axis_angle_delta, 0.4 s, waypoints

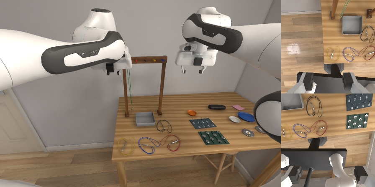R 578 -255 483, 0 0 -100, 0 -100 0, 80. L 530 175 483, 35 3 -94, 9 -100 0, 44. Camera -74 4 692, 88 4 -48, 4 -100 0

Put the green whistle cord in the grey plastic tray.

right position: 0.0 0.0 0.0
left position: 4.4 -3.6 -2.1; rotation: 0.13 -0.96 0.23 26.1
